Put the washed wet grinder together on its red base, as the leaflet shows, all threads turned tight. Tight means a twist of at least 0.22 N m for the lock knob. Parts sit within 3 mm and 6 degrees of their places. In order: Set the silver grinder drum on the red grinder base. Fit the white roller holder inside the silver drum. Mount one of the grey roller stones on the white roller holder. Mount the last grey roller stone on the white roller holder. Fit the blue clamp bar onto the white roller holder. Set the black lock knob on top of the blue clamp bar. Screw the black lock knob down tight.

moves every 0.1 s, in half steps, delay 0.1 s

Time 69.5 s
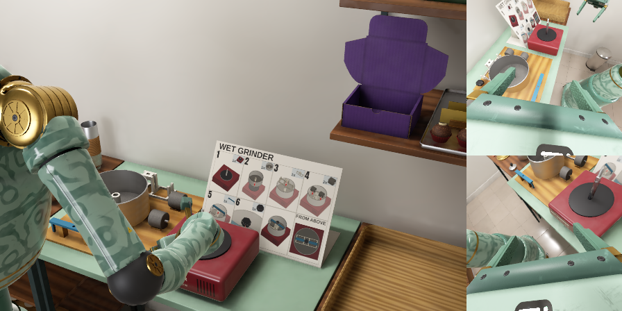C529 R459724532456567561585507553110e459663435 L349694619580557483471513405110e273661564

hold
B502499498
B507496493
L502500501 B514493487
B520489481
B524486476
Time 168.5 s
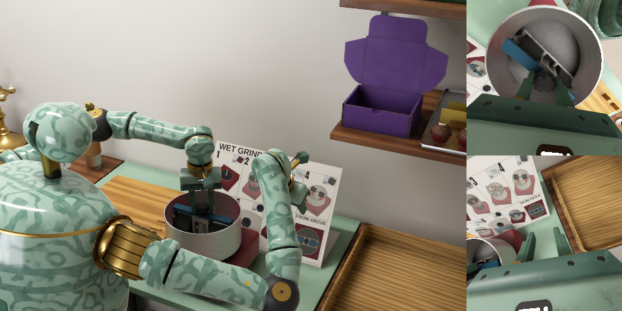C529 R538716562533582547581501442036e522714479 L475735587499600500400499504038e406676607

L499496502501610498500
L499496502501610498500
L499496502501610498500
L499496502501598498500
L499496502501558498500
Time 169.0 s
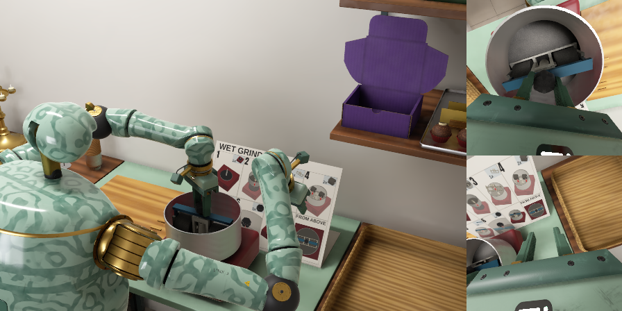C529 R538716562533582547581501442036e522714479 L475735587499600500453499588038e406674606

hold
hold
L499496502501498498512
hold
hold
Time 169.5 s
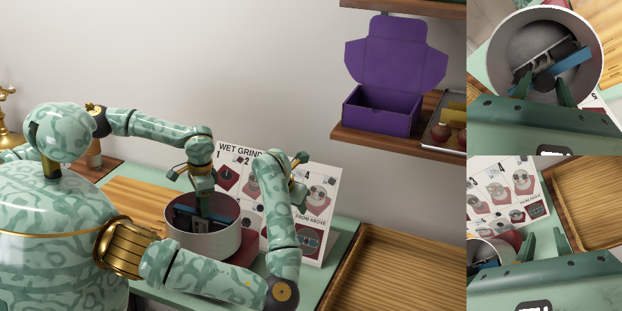C529 R538716562533582547581501442036e522714479 L475735588499600501468499595050e406673606

hold
L501500498500490500500
L501500498498452499500
L498498499498412499500e502512505
L498498499499396502500
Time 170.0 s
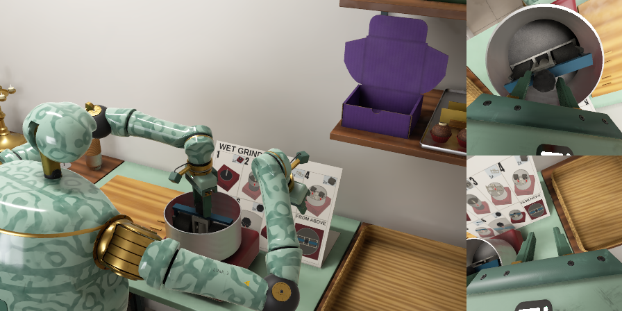C529 R538716562533582547581501442036e522714479 L476735588500600500444500583050e406673606

L498500499499392502500
L498500499500392500500
L500500500500392500500
L500500500500390500500
L498498499500390500500
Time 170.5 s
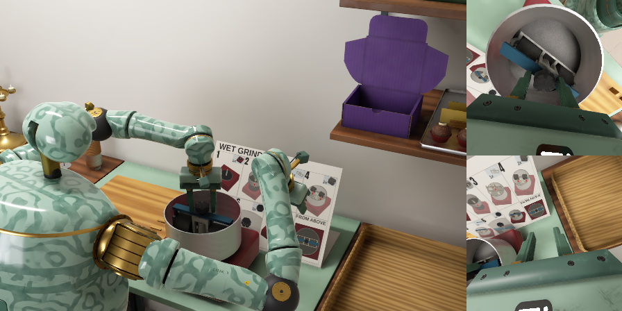C529 R538716563533582547581501442036e521714479 L475735588499600500400499494050e406676607

L498498499500392500500
L498498499498392499500e499514506
L498500499498392499500
L498500499500392500500
L500498500500392500500
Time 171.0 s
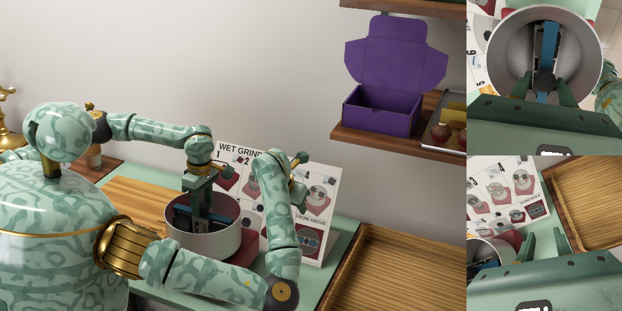C529 R538716563533582547581501442036e521714479 L475735588500600500455500411050e406679608

L500498500499392502500
L498500499499392502500e501518503
L498500499500392500500
L500500500500392500500
L498498499500390500500
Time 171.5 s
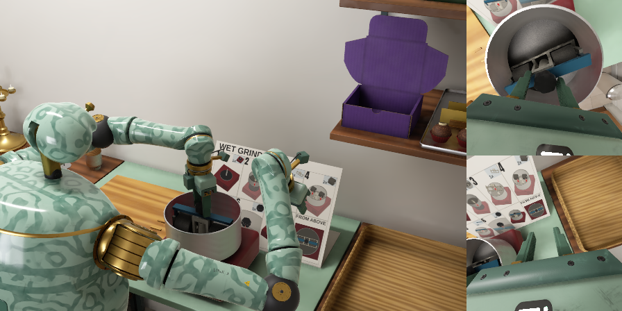C529 R538716563533582547581501442036e522714479 L475735588500600500554500416050e406682609

L498498499500390500500
L498500499499392502500
L500500500499392502500e503522499
L500500500500392500500
L498500499500392500500
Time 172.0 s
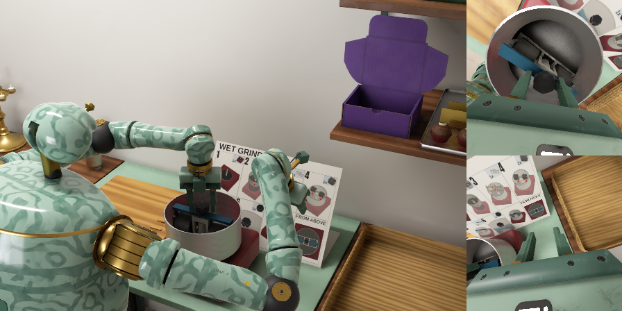C529 R538716562533582547581501442036e522714479 L475735588500600500600500506050e406686609

L498498499499392502500
L498500499499392502500
L498500499500392500500
L498500499500392500500
L498500499500392500500e507524494
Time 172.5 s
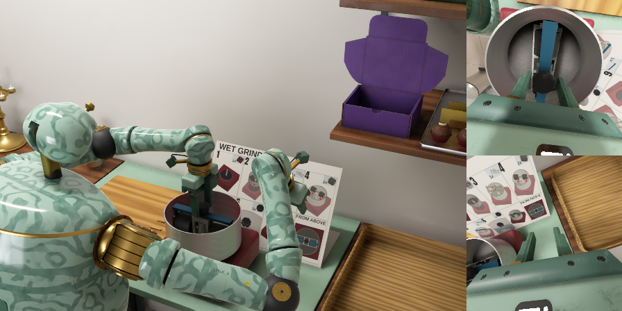C529 R538716562533582547581501442036e522714479 L475735588500600500545500589050e407691609

L501500498500392500500
L498498499499400502500
L498498499499438502500e505516494
hold
hold
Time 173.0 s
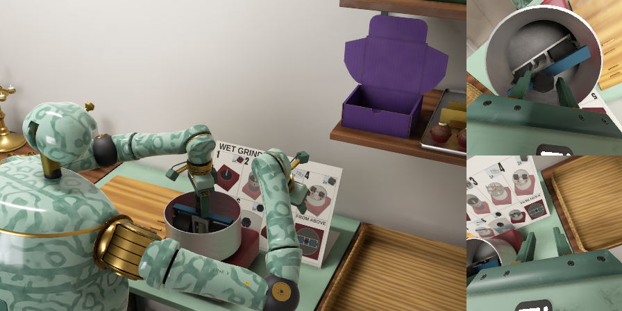C529 R538716563533582547581501442036e522714479 L475735588499600500467500594050e408697608

hold
L498500499500500500460
L498500499500500500460
L499500502501500498460
hold
L498500504502526501500
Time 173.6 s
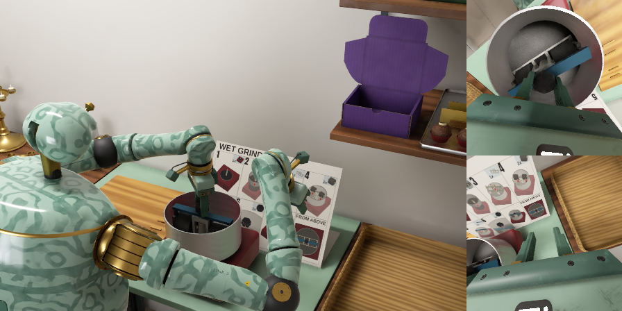C529 R538716562533582547581501442036e522714479 L475735587500600500468500595038e408697608

L498500504500570500500
L498498504501598498500
L498498504501608498500
L499498502501610498500
L499498502501610498500
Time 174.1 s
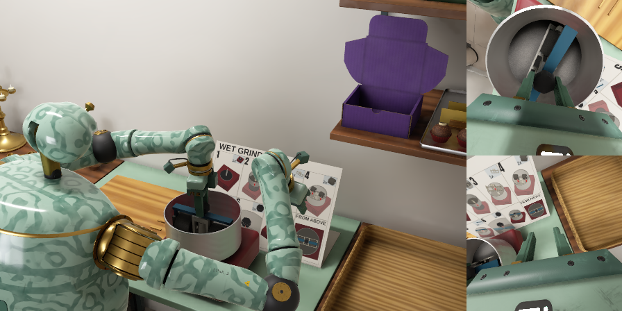C529 R538716562533582547581501442036e522714479 L475735587500600500532500595038e407693608

L499498502501610498500
L499498502503610499500
L499498502503610499500
L499498502501610498500e497488501
L499498502501612498500
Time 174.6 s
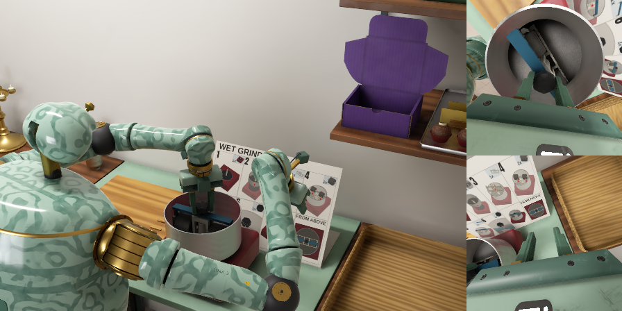C529 R538716562533582547581501442036e522714479 L475735587499600500598501520038e407687609

L499498502502612496500
L499498502502610496500
L497498501502610496500
L497498501501610498500
L497498501499610497500
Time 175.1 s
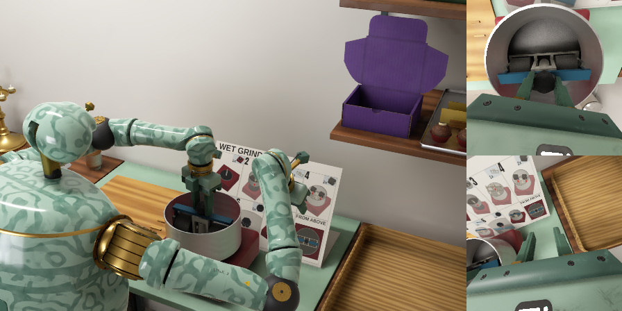C529 R538716562533582547581501442036e521714479 L476735587499600501566501425038e407683608

L497498501499610497500
L497498501499610497500
L497498501499610497500e497492503
L497498501500610500500
L497498501500610500500
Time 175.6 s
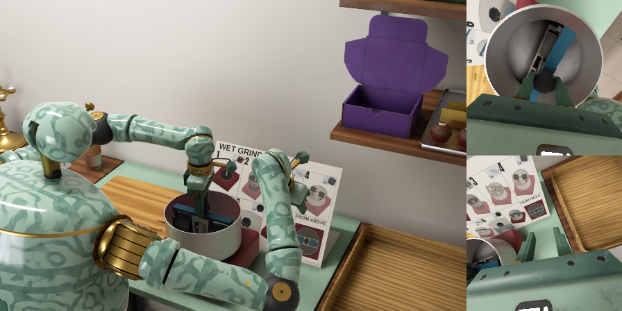C529 R538716562533582547581501442036e521714479 L476736587500600501468500405038e406679608

L497498501500610500500
L498498504500610500500
L498498504500610500500
L498498504501610498500e497496503
L499498502501610498500
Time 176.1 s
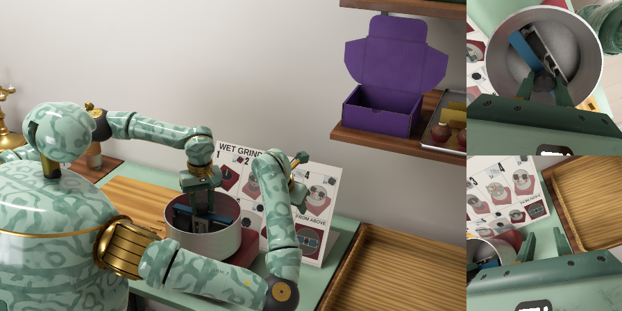C529 R538716562533582547581501442036e521714479 L475736587499600500402499481038e406676607

L499498502501610498500
L499498502501610498500
L499498502501610498500
L501498503501610498500
L501498503501584498500
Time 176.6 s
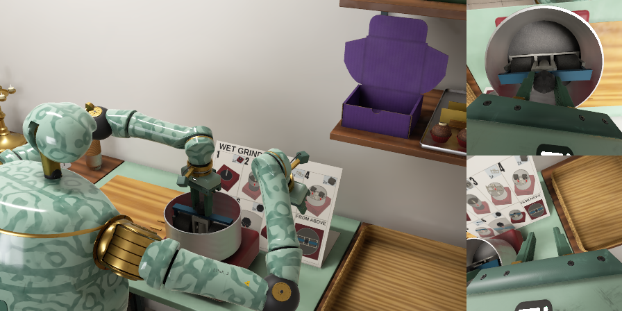C529 R538716562533582547581501442036e522714479 L475736587499600500434499575038e406674606

L501498503501540498500
hold
hold
L501498503499498497512
hold
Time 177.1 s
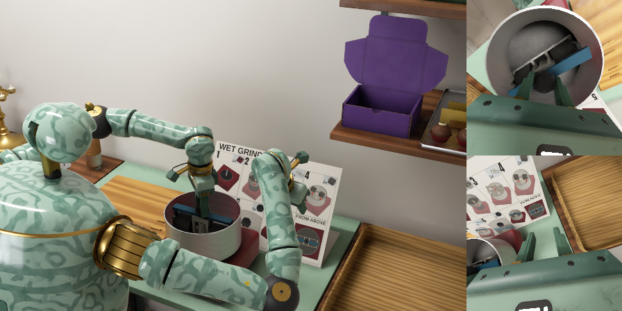C529 R538716562533582547581501442036e522714479 L475736587499600500468499595038e406673606

L500498500
L499498497501490498500
L498498499500452500500
L498498499500412500500
L500500500500396500500e500514504
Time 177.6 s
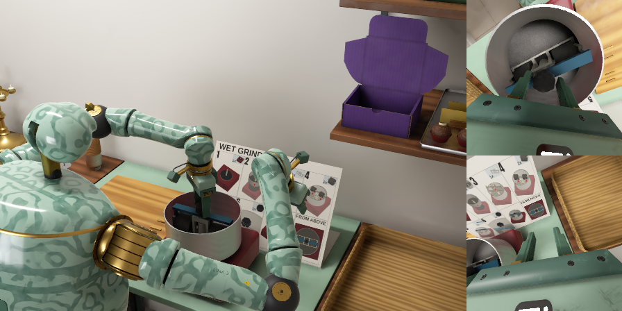C529 R538716562533582547581501442036e522714479 L475735588500600500452500588050e406674606

L498500499498392499500
L498500499498390499500
L498500499499392502500
L501500498499392502500
L500498500500392500500
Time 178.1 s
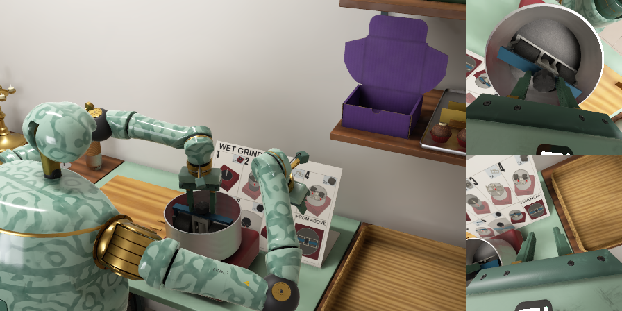C529 R538716563533582547581501442036e522714479 L475736588499600500400499505050e406676607

L498498499500392500500
L498498499500392500500
L500500500500392500500
L498500499500392500500e500516504
L498500499500392500500
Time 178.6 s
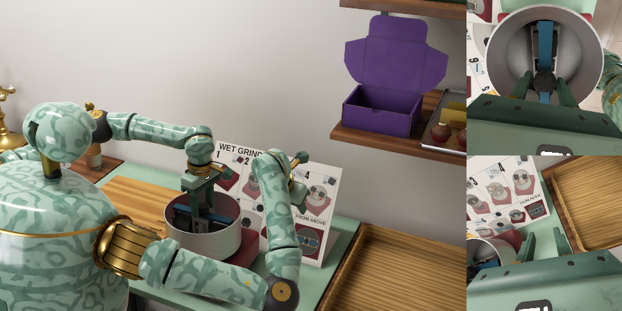C529 R538716562533582547581501442036e522714479 L475736588499600500446500416050e406678608

L498498499500392500500
L500498500500390500500
L500500500500390500500
L498500499500392500500
L498500499500392500500e501518503
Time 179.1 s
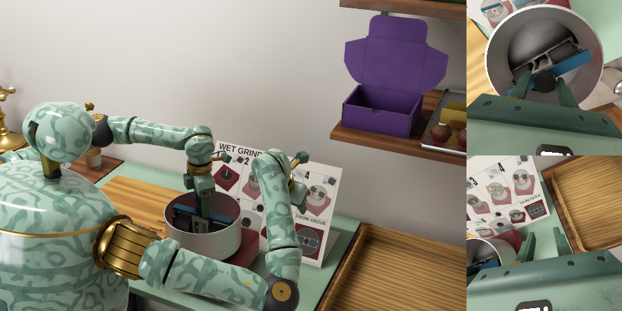C529 R538716562533582547581501442036e521714479 L475735588500600500546501411050e406682608

L498498499498392499500
L498500499499392502500
L500500500499392502500
L500498500500392500500
L498500499500392500500e502524501
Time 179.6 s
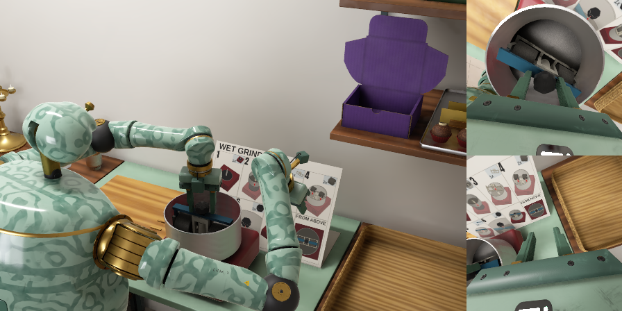C529 R538716563533582547581501442036e522714479 L475736588499600500599501485050e406686609

L498500499500392500500
L498500499499392502500
L498498499499392502500
L498500499500392500500
L498500499500392500500
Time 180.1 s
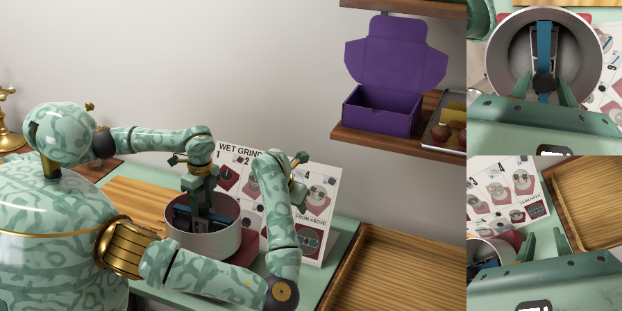C529 R538716562533582547581501442036e521714479 L475735588499600500554500584050e407691609

L498500499500392500500
L500498500500400500500e506528492
L500500500500438500500
hold
L498498499500498500500
